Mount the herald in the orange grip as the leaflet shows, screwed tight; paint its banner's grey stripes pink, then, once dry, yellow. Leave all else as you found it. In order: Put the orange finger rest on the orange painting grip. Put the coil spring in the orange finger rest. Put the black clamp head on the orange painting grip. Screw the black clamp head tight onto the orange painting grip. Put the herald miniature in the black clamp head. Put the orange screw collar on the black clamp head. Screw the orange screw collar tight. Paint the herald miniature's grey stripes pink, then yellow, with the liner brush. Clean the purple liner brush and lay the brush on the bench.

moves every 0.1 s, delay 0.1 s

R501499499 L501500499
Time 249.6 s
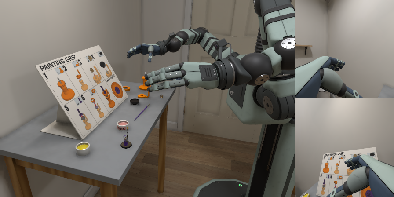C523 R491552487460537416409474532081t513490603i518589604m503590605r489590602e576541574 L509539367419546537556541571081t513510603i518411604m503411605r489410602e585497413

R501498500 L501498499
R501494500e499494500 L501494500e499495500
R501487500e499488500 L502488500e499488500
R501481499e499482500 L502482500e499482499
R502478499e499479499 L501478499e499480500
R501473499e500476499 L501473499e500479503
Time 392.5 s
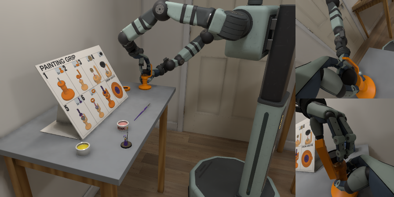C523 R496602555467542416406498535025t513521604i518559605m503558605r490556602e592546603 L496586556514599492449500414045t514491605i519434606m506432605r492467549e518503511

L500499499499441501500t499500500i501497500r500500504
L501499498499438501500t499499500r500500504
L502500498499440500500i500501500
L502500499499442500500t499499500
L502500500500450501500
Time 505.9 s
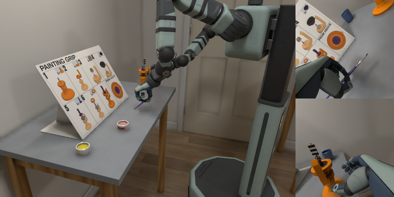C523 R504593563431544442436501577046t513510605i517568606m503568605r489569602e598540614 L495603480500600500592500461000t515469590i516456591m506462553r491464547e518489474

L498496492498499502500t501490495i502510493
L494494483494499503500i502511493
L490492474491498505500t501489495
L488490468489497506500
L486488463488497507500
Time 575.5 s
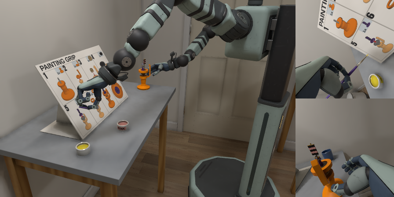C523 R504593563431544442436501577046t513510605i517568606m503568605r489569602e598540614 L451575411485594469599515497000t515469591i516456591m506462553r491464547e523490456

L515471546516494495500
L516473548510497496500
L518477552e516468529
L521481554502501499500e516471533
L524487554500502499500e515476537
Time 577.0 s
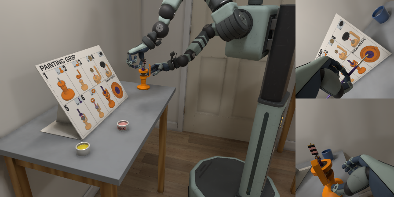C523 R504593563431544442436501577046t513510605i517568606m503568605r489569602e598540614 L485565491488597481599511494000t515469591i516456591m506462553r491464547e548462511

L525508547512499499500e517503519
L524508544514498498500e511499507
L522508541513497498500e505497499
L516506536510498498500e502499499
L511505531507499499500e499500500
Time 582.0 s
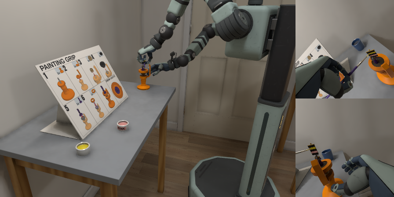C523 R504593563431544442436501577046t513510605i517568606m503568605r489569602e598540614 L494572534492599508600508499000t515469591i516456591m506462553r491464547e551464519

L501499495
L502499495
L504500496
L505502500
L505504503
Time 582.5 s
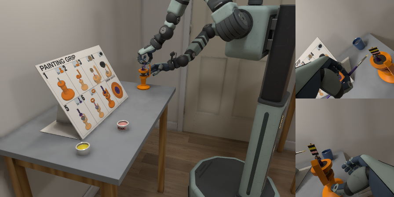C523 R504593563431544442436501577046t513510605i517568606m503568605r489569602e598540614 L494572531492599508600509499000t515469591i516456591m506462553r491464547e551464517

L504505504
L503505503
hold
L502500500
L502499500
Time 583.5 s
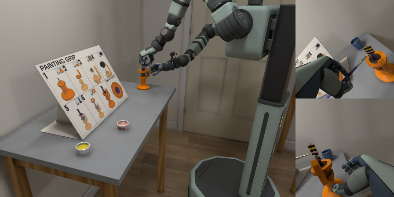C523 R504593563431544442436501577046t513510605i517568606m503568605r489569602e598540614 L496574533492599508600509499000t515469591i516456591m506462553r491464547e551466520

L498499502
L499499502
L500500502
L502500502
L503499502
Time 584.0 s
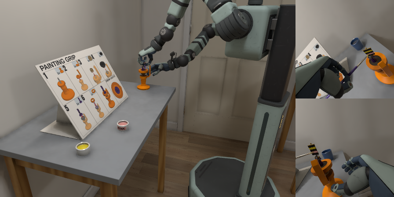C523 R504593563431544442436501577046t513510605i517568606m503568605r489569602e598540614 L495574535492599508600508499000t515469591i516456591m506462553r491464547e550466520

L503499503
L503499503
L503499503
L504499502
L503499502
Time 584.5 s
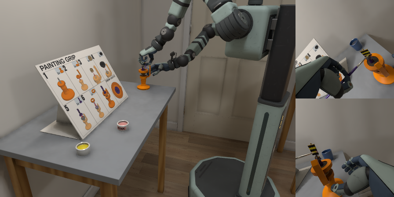C523 R504593563431544442436501577046t513510605i517568606m503568605r489569602e598540614 L496574536492599508600508499000t515469591i516456591m506462553r491464547e551466521

hold
L500499499
L499500497
L499500497
L499499497
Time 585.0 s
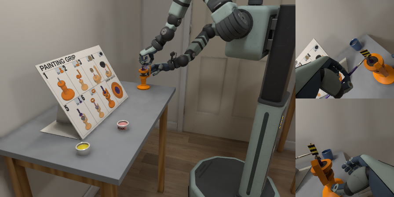C523 R504593563431544442436501577046t513510605i517568606m503568605r489569602e598540614 L496574536492599508600509499000t515469591i516456591m506462553r491464547e552466522

L498499497
L498499496
L498500497
L499499497
L499499497
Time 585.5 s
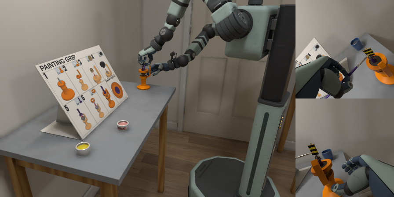C523 R504593563431544442436501577046t513510605i517568606m503568605r489569602e598540614 L494574535492599508600508499000t515469591i516456591m506462553r491464547e550466520

L499499496
L499499496
L500499496
L502499496
L504499495
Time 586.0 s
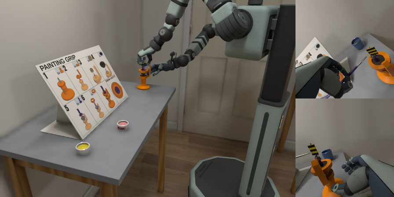C523 R504593563431544442436501577046t513510605i517568606m503568605r489569602e598540614 L493574533492599508600508499000t515469591i516456591m506462553r491464547e549466519

L506498495
L506497495
L506497496
hold
hold
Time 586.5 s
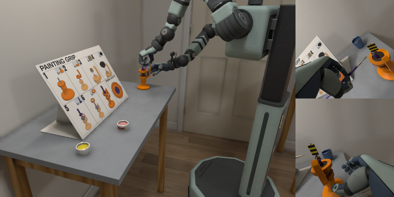C523 R504593563431544442436501577046t513510605i517568606m503568605r489569602e598540614 L496574530492599508600508499000t515469591i516456591m506462553r491464547e550465518

hold
L502490497
L502480495499501501500
L498470494498503504500
L491464495497507507500
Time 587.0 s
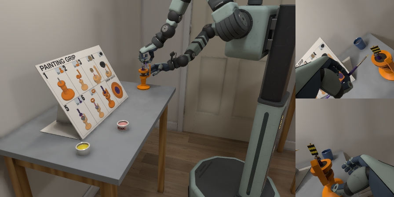C523 R504593563431544442436501577046t513510605i517568606m503568605r489569602e598540614 L496569529491599507600510498000t515469591i516456591m506462553r491464547e553462516

L481461498494511511500
L473464502492514513500
L468475509490516513500
L466487516488516513500t500490495
L464501523487515512500
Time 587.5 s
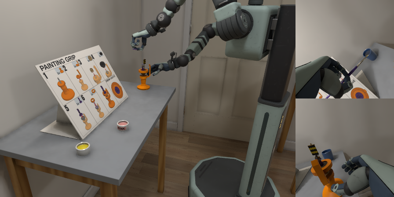C523 R504593563431544442436501577046t513510605i517568606m503568605r489569602e598540614 L483552530472596498593527474000t515469591i516456591m506462553r491464547e558456509

L464509529486515510500
L464514531485515509500
L464514530484515509500
L464515529485516509500
L463515527486516509500
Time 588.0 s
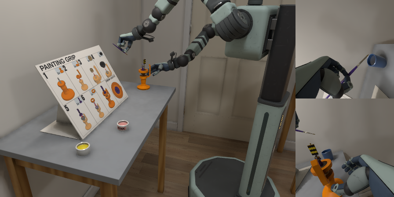C523 R504593563431544442436501577046t513510605i517568606m503568605r489569602e598540614 L462557545453587482576529443000t515469591i516456591m506462553r491464547e548468521

L461517524486517510500
L460518520487517510500
L458519515488517510500
L458520511489517509500
L462519508491516508500
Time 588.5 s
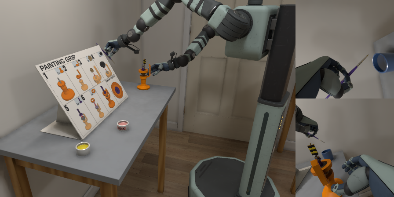C523 R504593563431544442436501577046t513510605i517568606m503568605r489569602e598540614 L440566556434573480551522417000t515469591i516456592m506462553r491464547e535487527

L468518506493514507500
L480517503496509505500
L493516500498504502500
L500509500500501501500
L502502500
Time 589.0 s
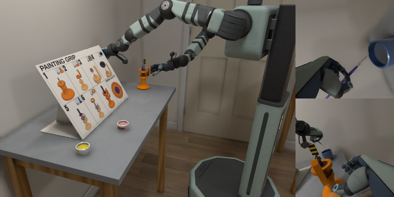C523 R504593563431544442436501577046t513510605i517568606m503568605r489569602e598540614 L428575559426565485534517408000t515469591i516456592m506462553r491464547e526505525

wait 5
L502498500
hold
hold
hold
L502506500
L503513501
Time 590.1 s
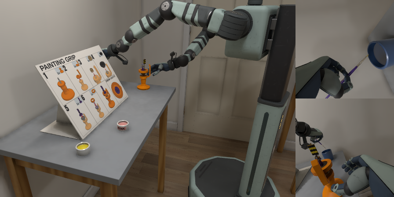C523 R504593563431544442436501577046t513510605i517568606m503568605r489569602e598540614 L428576559426565485534518408000t515469591i516456592m506462553r491464547e525506525

L502519500
L501521500
L501521499
L502518500
L501510502
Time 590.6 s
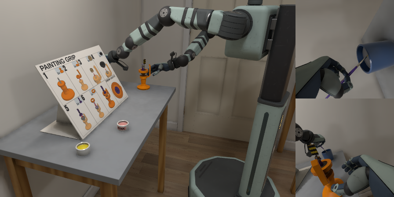C523 R504593563431544442436501577046t513510605i517568606m503568605r489569602e598540614 L428585559426565485534517408000t515469591i516456592m506462553r491464547e524514525

L500503504
L499499503
L499499499
L501498495
L503498493
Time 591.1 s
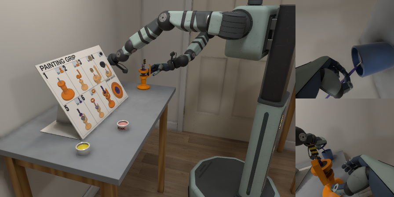C523 R504593563431544442436501577046t513510605i517568606m503568605r489569602e598540614 L427588560426565485534518408000t515469591i516456592m506462553r491464547e523518524

L506498494
L508498496
L507499499
L505499502
L503499505
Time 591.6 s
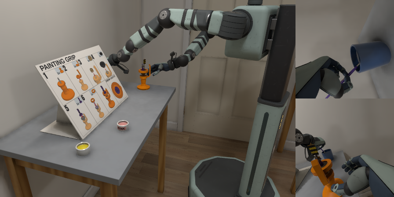C523 R504593563431544442436501577046t513510605i517568606m503568605r489569602e598540614 L429588558426565485534518408000t515469591i516456592m506462553r491464547e524515525

L500499506
L497499505
L496498503
L497499500
L498499498
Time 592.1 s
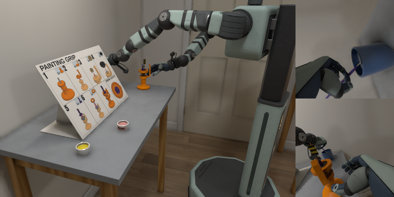C523 R504593563431544442436501577046t513510605i517568606m503568605r489569602e598540614 L428588560426565485534518408000t515469591i516456592m506462553r491464547e524517525

L500498495
L503498494
L506498494
L508498496
L508499499
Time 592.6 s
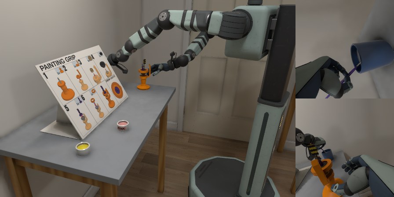C523 R504593563431544442436501577046t513510605i517568606m503568605r489569602e598540614 L428588558426565485534518408000t515469591i516456592m506462553r491464547e523516524

L506499502
L502499504
L499499505
L497499505
L496498504
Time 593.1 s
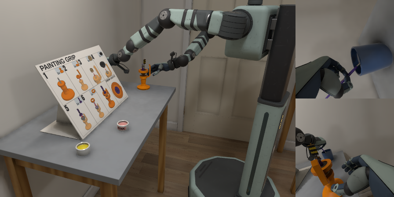C523 R504593563431544442436501577046t513510605i517568606m503568605r489569602e598540614 L429588559426565485534518408000t515469591i516456592m506462553r491464547e524516525

L497499501
L498499498
L501498495
L504498493
L506498494
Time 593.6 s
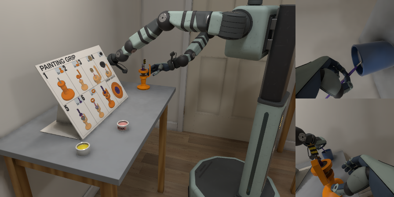C523 R504593563431544442436501577046t513510605i517568606m503568605r489569602e598540614 L427588560426565485534518408000t515469591i516456592m506462553r491464547e523518524

L507498496
L507499499
L506499502
L503499505
L500499505
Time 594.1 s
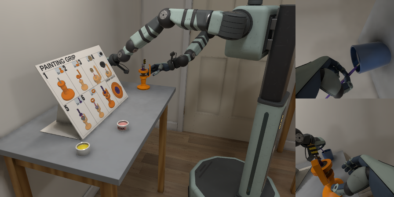C523 R504593563431544442436501577046t513510605i517568606m503568605r489569602e598540614 L429588558426565485534518408000t515469591i516456592m506462553r491464547e524515525

L500499503
hold
hold
L499498501
L497499503
